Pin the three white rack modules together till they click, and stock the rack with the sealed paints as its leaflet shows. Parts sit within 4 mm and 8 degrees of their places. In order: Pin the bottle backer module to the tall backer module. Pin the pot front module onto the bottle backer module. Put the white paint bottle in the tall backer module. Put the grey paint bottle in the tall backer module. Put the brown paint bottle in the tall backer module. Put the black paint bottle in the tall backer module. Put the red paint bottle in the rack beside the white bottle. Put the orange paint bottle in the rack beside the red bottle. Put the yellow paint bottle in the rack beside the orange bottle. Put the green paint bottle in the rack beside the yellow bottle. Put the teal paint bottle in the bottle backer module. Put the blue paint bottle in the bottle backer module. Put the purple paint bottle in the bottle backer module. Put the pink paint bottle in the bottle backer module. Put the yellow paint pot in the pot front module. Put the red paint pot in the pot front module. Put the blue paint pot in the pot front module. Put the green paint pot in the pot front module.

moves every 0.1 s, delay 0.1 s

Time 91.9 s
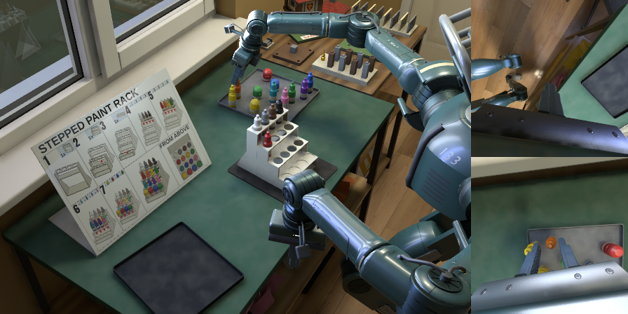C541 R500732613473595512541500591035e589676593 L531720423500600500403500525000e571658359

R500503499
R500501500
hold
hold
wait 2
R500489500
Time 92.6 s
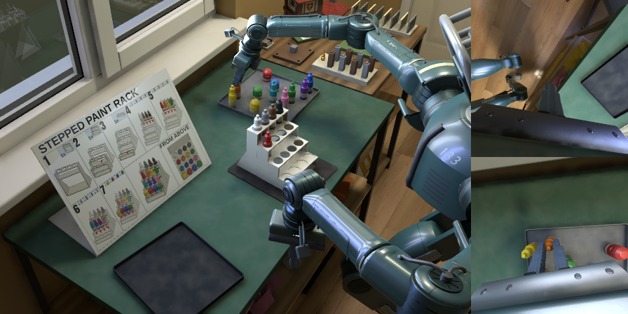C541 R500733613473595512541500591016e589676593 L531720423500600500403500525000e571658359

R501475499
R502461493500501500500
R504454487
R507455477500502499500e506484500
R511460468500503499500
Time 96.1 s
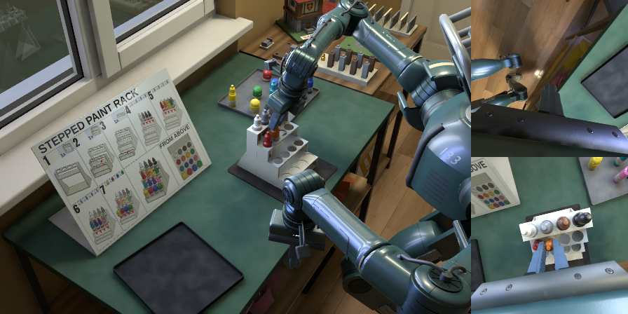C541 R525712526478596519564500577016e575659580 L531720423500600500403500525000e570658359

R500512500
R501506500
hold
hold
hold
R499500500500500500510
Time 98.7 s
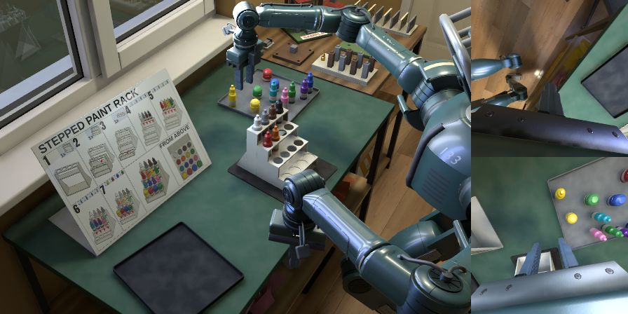C541 R504716583501600499564500577036e578668586 L531720423500600500403500525000e570658359

R482523543e481506487
R484519537e479507484
R488515527
R492509516
R496503506
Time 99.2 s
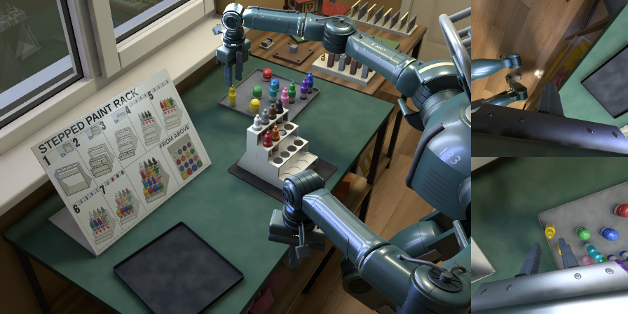C541 R498725601501600500563500577036e569672578 L531720423500600500403500525000e570658359

R498500501
R499500500
hold
R500506500
R499515501
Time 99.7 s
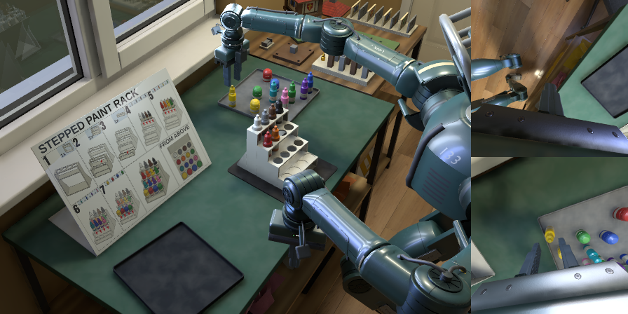C541 R497726601500600500563500577036e568673578 L531720423500600500403500525000e570658359

R499521502
R499522501
R500517500500500500464
R500509499
R500503500
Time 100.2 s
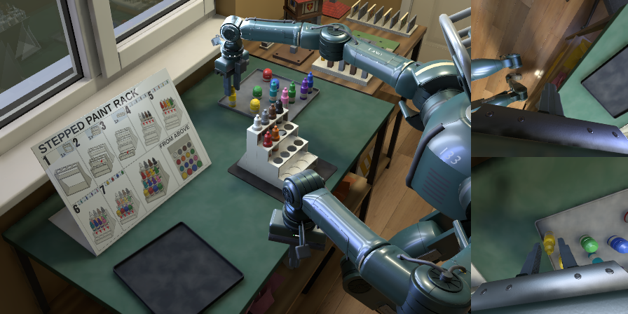C541 R497735602500600500563500577024e568677578 L531720423500600500403500525000e570658359

hold
hold
hold
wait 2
R500488499
R501476497
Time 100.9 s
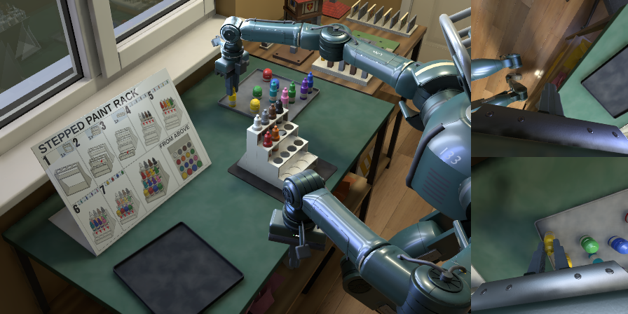C541 R497734602500600500563500577016e568676578 L531720423500600500403500525000e570658359

R507466488
R513463477e522480516
R517463468e526481517
R520466463e523485514
R521468462
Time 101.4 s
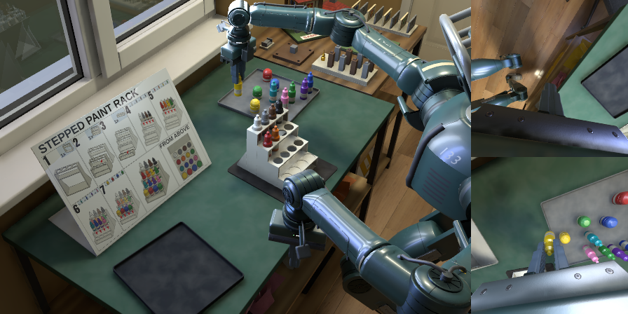C541 R503715589500600501563500577016e578667585 L531720423500600500403500525000e570658359

R521468461
R521468460
R521469461
R521468461
R521468461e503486498
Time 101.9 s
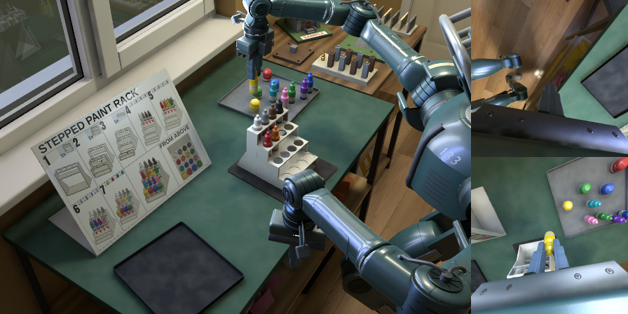C541 R515697568499600501564500577016e584662588 L531720423500600500403500525000e571658359

R520468460
R521470460
R522476458
R523486456
R522503457e498494496
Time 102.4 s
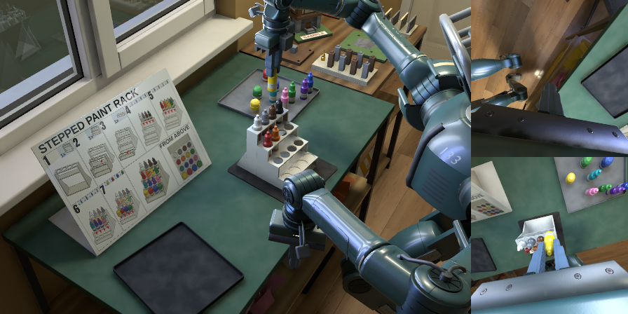C541 R526684545499600501564500577016e584656585 L531720423500600500403500525000e570658359

R520520462499500499500e498499498
R514536473
R508544484
R503539492
R502528495
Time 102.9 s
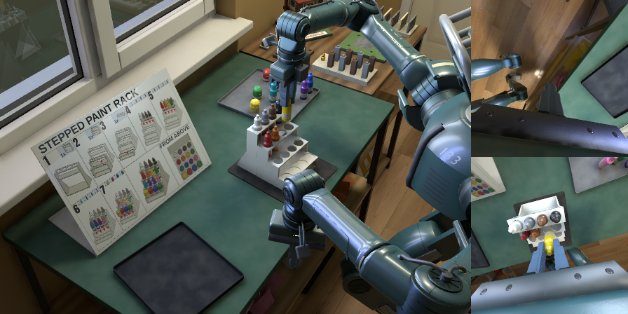C541 R533701533500600500564500577016e583660586 L531720423500600500403500525000e570658359

R501514497
hold
hold
hold
R495502501
R490504501
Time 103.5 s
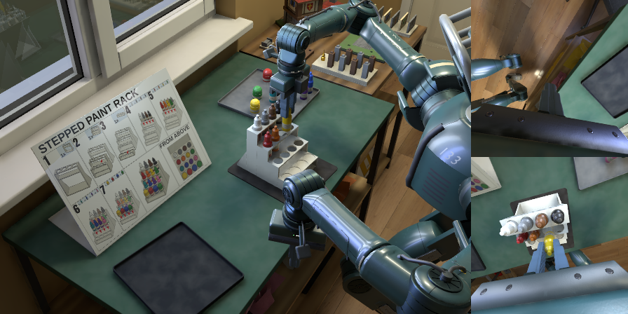C541 R533704532500600500564500577016e583661587 L531720423500600500403500525000e571658359

R492508501
R497510500
R500514500
R500517500
R500519500e501502501
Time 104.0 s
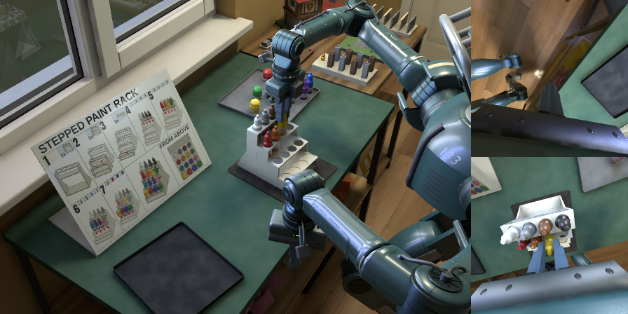C541 R530710532500600500563500577016e581664587 L531720423500600500403500525000e571658359

R500518500e500501500
R500512500e500503501
R500506500
R500502500
hold
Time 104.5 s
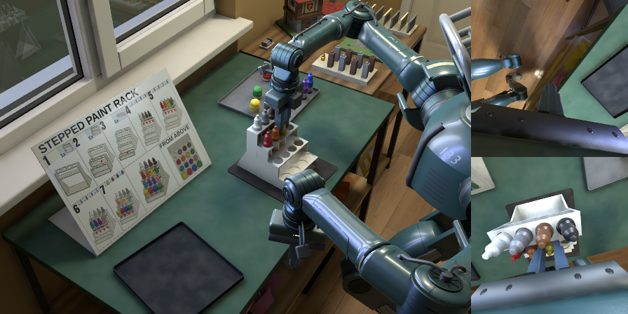C541 R530717532500600500563500577016e582665587 L531720423500600500403500525000e570658359

hold
hold
R500500500500500500510
R500500500500500500506
hold
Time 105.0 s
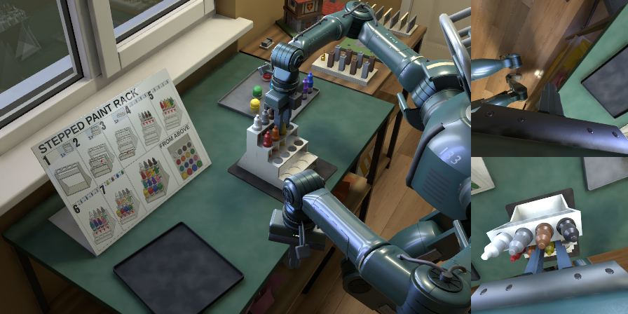C541 R530717532500600500563500577024e582665587 L531720423500600500403500525000e570658359

hold
R500494500
R500483500
R503471503
R509463508
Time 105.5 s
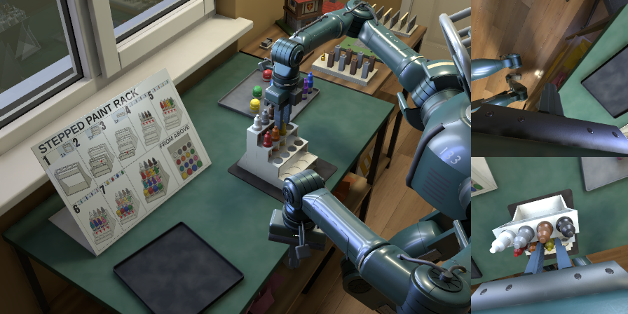C541 R531710533500600500563500577022e582663587 L531720423500600500403500525000e570658359

R516462517
R522469527
R524482535
R522498542
R517512545501502500500
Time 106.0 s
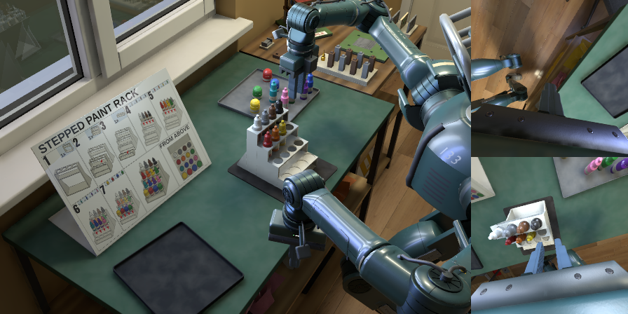C541 R542697548500600499564501577022e596666594 L531720423500600500403500525000e570658359

R512520546501507500500
R507522546500511499500
R503522546500515499500
R500522546500517500514
R499522547501517500500
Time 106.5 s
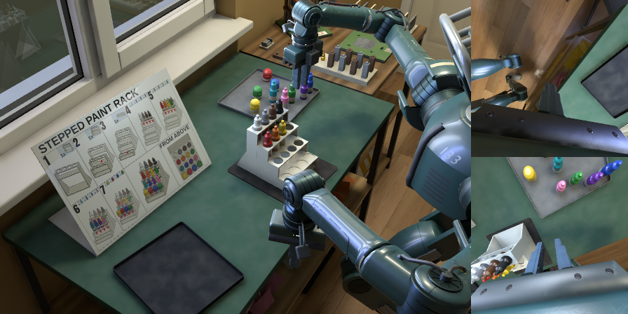C541 R545709573500600499579500561029e611677600 L531720423500600500403500525000e570658359

R498523547501517500500
R498522546500517500500
R499522546500518500500
R500521544500517500500
R502518538501514501500
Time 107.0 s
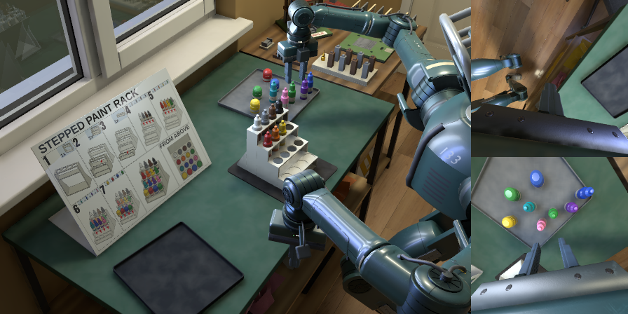C541 R545721599501600499594500533036e618681600 L531720423500600500403500525000e570658359

R502513528501510501500
R502508517501507500500
hold
hold
hold
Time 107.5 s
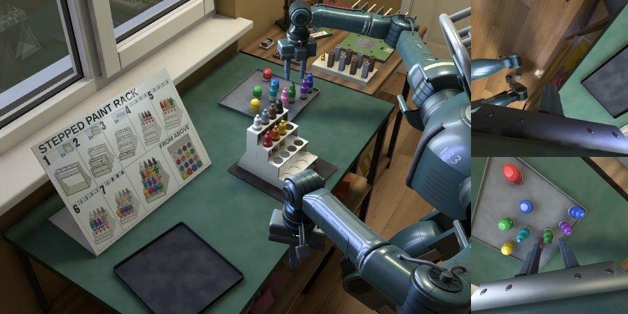C541 R546725607500600500597499522036e619681601 L531720423500600500403500525000e570658359

R499510500
R498520500
R498523500
R499520500500500500464
R500512500
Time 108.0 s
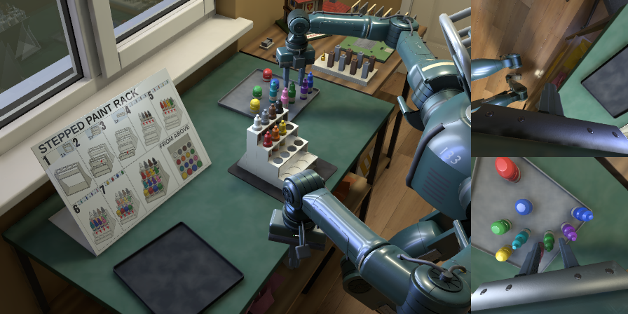C541 R545734607501600500597499523032e619682601 L531720423500600500403500525000e570658359

R500506500
hold
hold
hold
R500488499
R502475497500499501500
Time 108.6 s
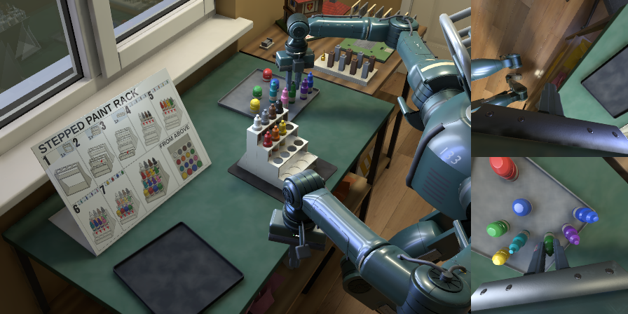C541 R545735607501600500597499523017e619682601 L531720423500600500403500525000e570658359

R508467486500496501500
R514467473500493500500
R515469462500490499500
R513471455499488499500
R506473451499487499500
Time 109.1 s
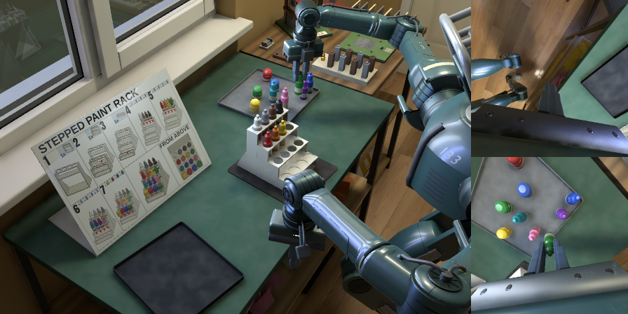C541 R551718594500600501594500534017e623682601 L531720423500600500403500525000e570658359

R499473450500486499500
R492474451500486499500
R488474451499486500500
R485474452499487500500e463478492
R483474453500487500500e461476490
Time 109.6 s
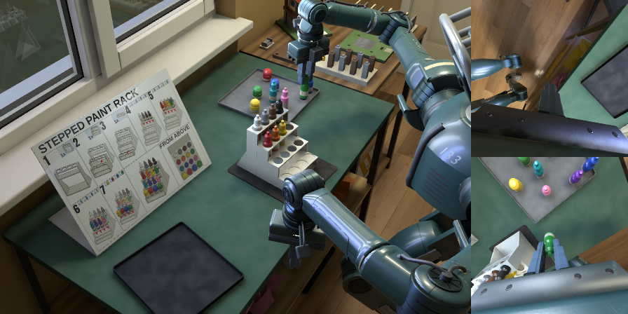C541 R548703567500600500582500557017e607674599 L531720423500600500403500525000e570658359

R482476452500487500500e461476487
R483484452499486499500
R486499455499487500500
R490516462500490500500
R495524478500494500500
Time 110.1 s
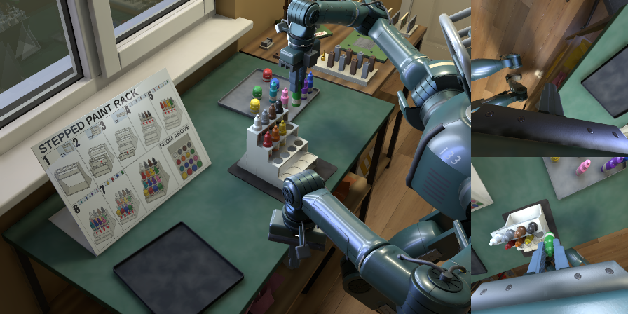C541 R539697542500600500566499575017e589665591 L531720423500600500403500525000e570658359

R498523491
R500514499
R501505501
hold
R500500500
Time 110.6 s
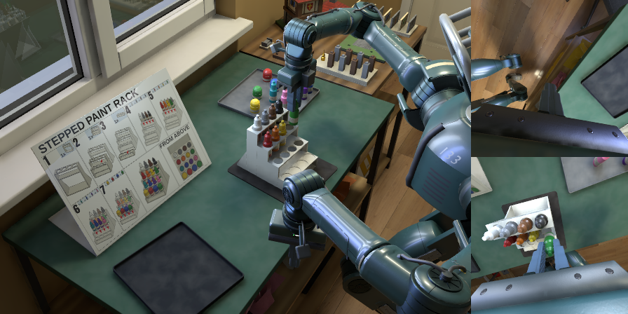C541 R538704539500600500564500577017e588667591 L531720423500600500403500525000e570658359

R499500500
R495502500
R491504501500499500500
R493507501
R497511501
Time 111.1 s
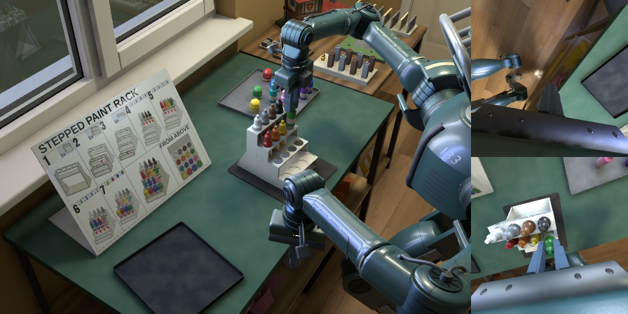C541 R536706539501600500563500578017e587668591 L531720423500600500403500525000e570658359

R500514500
R500517500
R500519500
R500518500
R500512500
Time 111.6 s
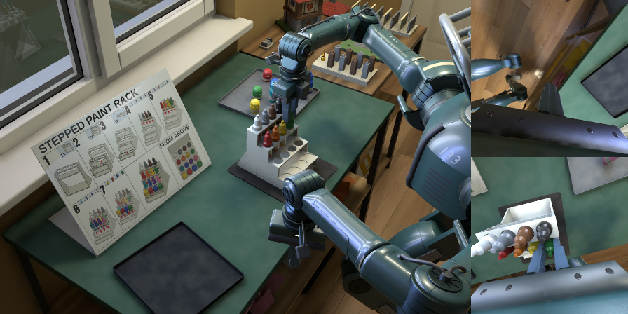C541 R536715539500600500563499578017e587671591 L531720423500600500403500525000e570658359

R500506500
R500502500
hold
hold
R500500500500500500510
R500500500500500500506
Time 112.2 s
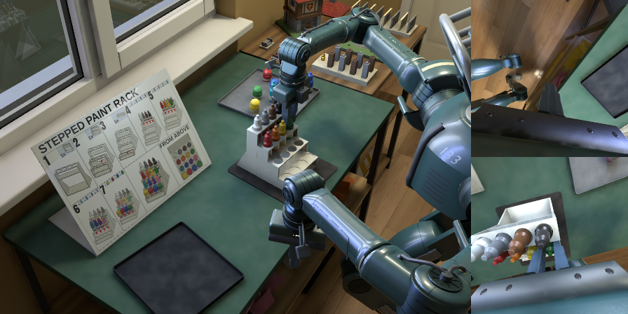C541 R536717539500600500563500578020e587671592 L531720423500600500403500525000e570658359

hold
hold
R500493500
R500481500
R500467501e500487498
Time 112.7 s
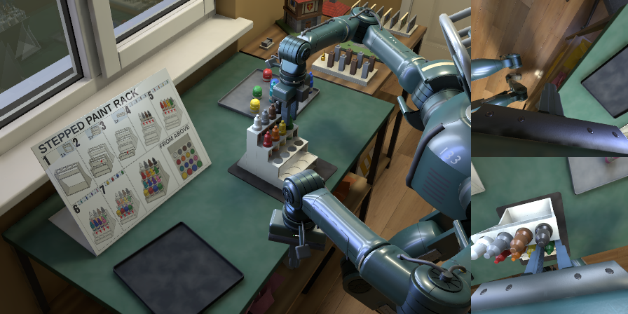C541 R536713539500600500563500578023e587670591 L531720423500600500403500525000e570658359

R500456504
R499458515
R498471530
R497488543
R496503550
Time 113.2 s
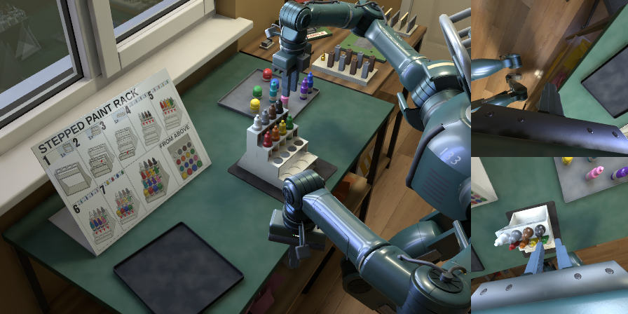C541 R535696551500600500563500578023e591667592 L531720423500600500403500525000e571658359

R495515552
R495523551
R496527549500500501500
R496528549
R495528549501501501513
